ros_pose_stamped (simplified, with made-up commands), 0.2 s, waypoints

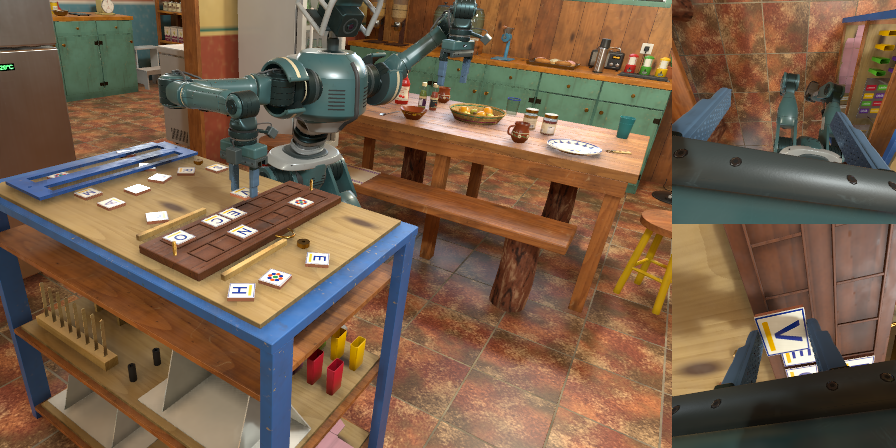R 301 -518 87, 0 0 -100, 96 27 0, 49. L 349 228 310, 0 0 -100, 0 -100 0, 110. Base. Camera 1274 -1145 557, -64 63 -43, 67 74 7
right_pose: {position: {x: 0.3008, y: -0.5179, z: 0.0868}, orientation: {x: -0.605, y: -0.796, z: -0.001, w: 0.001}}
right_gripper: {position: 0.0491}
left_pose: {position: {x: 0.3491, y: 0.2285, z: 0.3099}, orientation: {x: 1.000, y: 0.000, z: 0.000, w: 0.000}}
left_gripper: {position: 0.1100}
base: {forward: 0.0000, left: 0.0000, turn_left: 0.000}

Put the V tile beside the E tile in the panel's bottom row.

right_pose: {position: {x: 0.3084, y: -0.5127, z: 0.0708}, orientation: {x: -0.609, y: -0.793, z: 0.000, w: 0.001}}
right_gripper: {position: 0.0400}
left_pose: {position: {x: 0.3487, y: 0.2283, z: 0.3102}, orientation: {x: 1.000, y: 0.000, z: 0.000, w: 0.000}}
